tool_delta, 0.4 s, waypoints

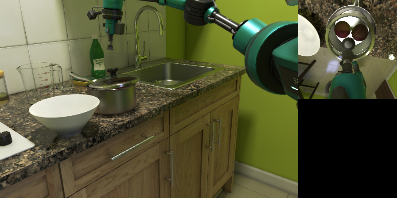R -135 114 873, -14 99 -3, 33 7 94, 40. Camera 323, -1 32 95, 100 3 0

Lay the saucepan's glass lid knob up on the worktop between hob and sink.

R487501560498472502460
